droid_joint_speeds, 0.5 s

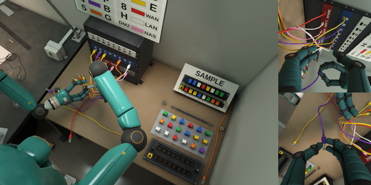R joints 84 34 -58 81 80 -99 15, 510 -67 174, 0 0 -100, 69 72 0, 7, tips 0 -13 145, 12 11 147, -12 10 147. L joints 78 49 -106 118 -36 -71 -45, 514 50 156, 90 -43 -9, 18 18 97, 42, tips 0 30 145, 12 -29 147, -12 -28 147. Torso joints 480. Base. Camera 161 -394 1171, 40 17 -90, 46 -89 3

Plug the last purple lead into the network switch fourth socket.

[0.00, 0.00, 0.00, 0.00, 0.00, 0.00, 0.00, 1.00, 0.000, 0.000, 0.000, 0.000, 0.000, 0.000, 0.000, 0.000, 0.000, -0.16, -0.07, 0.15, -0.31, -0.65, 0.61, 0.91, 0.67, 0.000, 0.000, 0.000, 0.000, 0.000, 0.000, 0.000, 0.000, 0.000, 0.000, 0.000, 0.000, 0.000]
